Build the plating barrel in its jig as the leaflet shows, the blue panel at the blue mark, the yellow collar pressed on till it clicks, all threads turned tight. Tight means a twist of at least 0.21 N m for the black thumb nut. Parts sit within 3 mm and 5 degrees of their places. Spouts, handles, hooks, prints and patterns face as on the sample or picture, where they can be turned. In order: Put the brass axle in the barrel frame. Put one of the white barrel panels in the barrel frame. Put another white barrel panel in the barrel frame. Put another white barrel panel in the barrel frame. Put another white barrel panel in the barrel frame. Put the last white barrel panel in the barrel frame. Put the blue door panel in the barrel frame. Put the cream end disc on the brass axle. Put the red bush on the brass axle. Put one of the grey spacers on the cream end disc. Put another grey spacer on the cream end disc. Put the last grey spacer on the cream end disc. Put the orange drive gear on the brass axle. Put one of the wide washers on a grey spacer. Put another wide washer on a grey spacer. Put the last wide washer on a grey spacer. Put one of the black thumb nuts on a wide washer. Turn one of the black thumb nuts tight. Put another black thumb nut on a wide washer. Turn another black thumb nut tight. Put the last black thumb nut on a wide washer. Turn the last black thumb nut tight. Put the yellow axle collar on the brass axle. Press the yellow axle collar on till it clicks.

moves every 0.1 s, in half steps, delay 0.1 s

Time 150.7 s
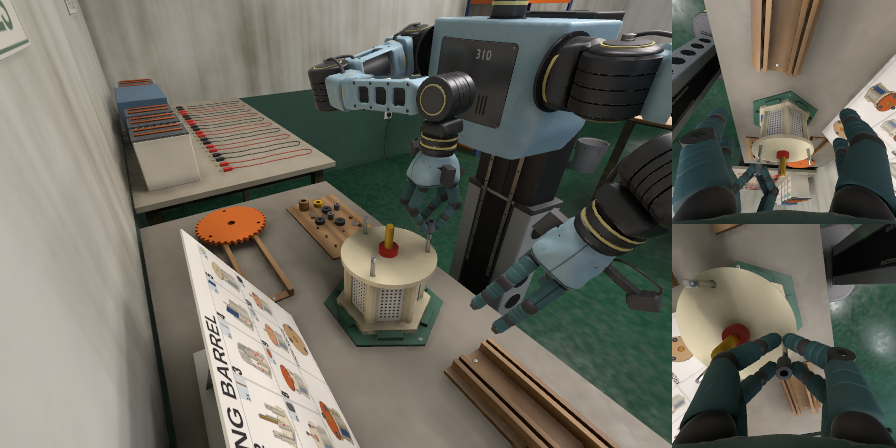C533 R540583387500600500597500526004t519488629i519509629m481515631r481485631e496534450 L559581338472591532424500435112t519566631i519434631m481434631r481566631e649519337

R504514501t500507497i500490495m500484493r500516493
R504520501r500515494
R503520503t500504499i500494497
R501514502t500499501i500500501m500490497r500510497
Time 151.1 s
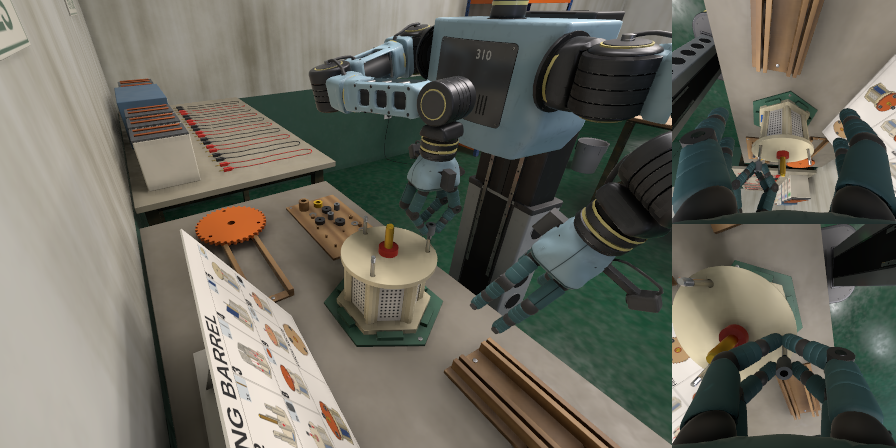C533 R540585387500600501596500527000t519492628i519505627m481514630r481486630e496535449 L559581338472591532424500435112t519566631i519434631m481434631r481566631e649519337

Rt500495502i500507503m500497499r500503499
hold
Rt500499501i500502501m500494498r500507498
Rt500505498i500493497m500487495r500513495
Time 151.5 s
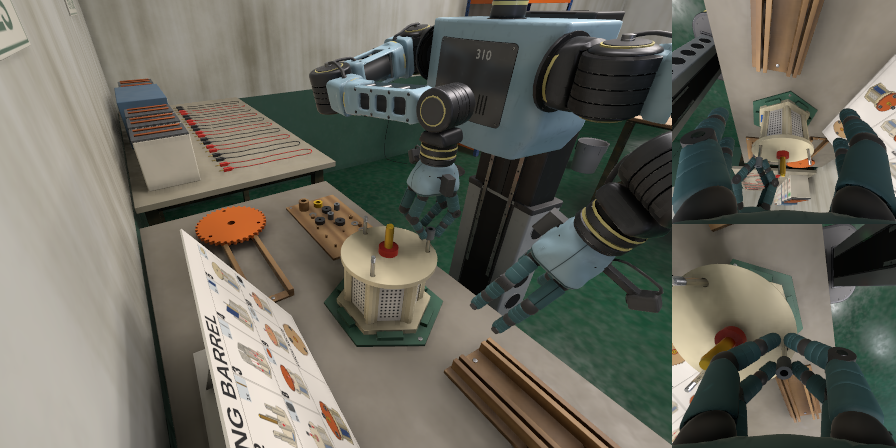C533 R540587387500600501596500527005t519488630i519510629m481515631r481485631e496536449 L559581338472591532424500435112t519566631i519434631m481434631r481566631e649519337

Rt500507497i500490495m500485493r500515493
Rm500485494r500515494
R501506504t500503499i500495498
R501516504t500496502i500505503m500495499r500504499
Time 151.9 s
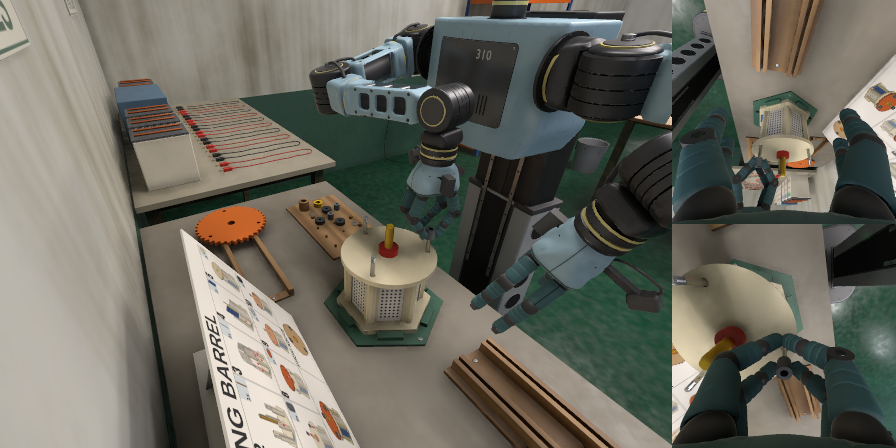C533 R540587387500600501596500527000t519492628i519505627m481514630r481486630e496536449 L559581338472591532424500435112t519566631i519434631m481434631r481566631e649519337

R501528504t500495502i500507503m500497499r500503499
R501536502i500506502
R501536502t500502499i500498498m500490496r500510496
R499532502t500507497i500490495m500484493r500515493
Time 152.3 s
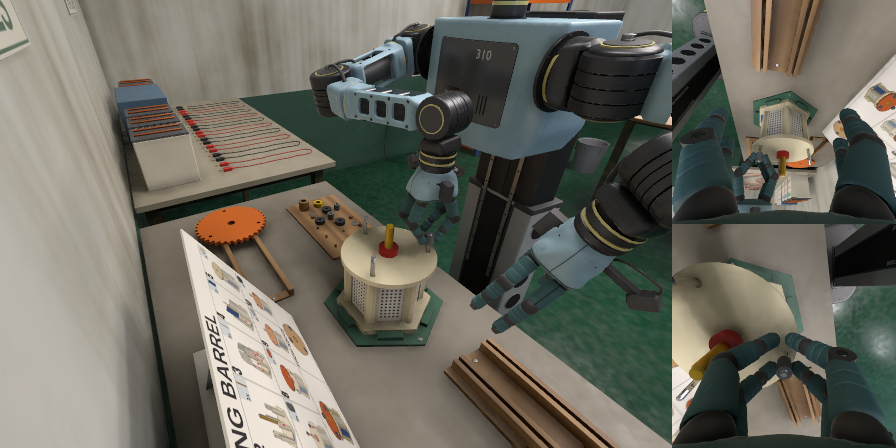C533 R540592387500600501596500527005t519488630i519510629m481515631r481486631e497538450 L559581338472591532424500435112t519566631i519434631m481434631r481566631e649519337

R501520502
Ri500493497m500485494
Rt500499500i500500501m500490496r500509496
Rt500495502i500507503m500497499r500503499
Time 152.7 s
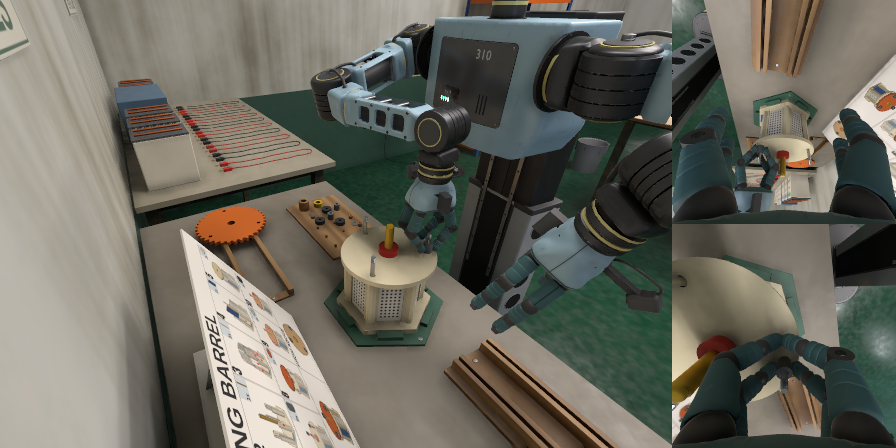C533 R540595387500600501596500527000t519492628i519505627m481514630r481486630e497539450 L559581338472591532424500435112t519566631i519434631m481434631r481566631e649519337

R499500502
Rt500499501i500502501m500494498r500507498
Rt500505498i500493497m500488495r500513495
Rt500507497i500490495m500485494r500515494
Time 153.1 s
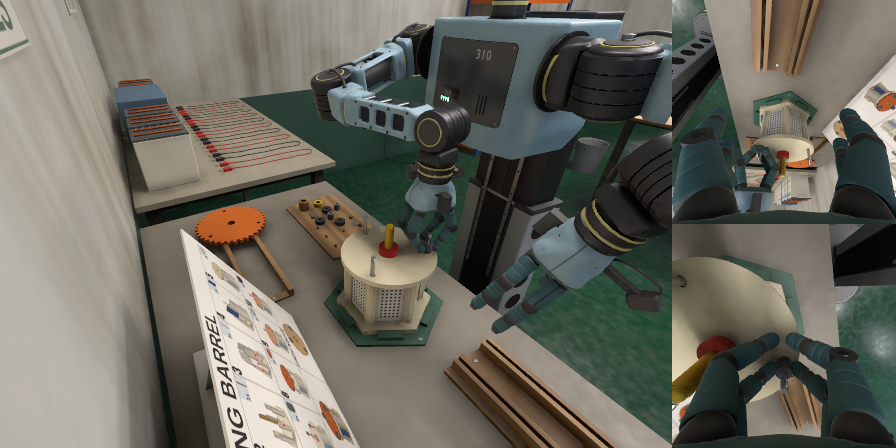C533 R540595387500600501596500527005t519488630i519509629m481514630r481486630e497539450 L559581338472591532424500435112t519566631i519434631m481434631r481566631e649519336

Rr500515494
Rt500503499i500495498
R501500502500502500500t500499500i500499500m500489496r500511496
Rt500494502i500508503m500498499r500502499
Rt500488503i500515504m500506501r500494501
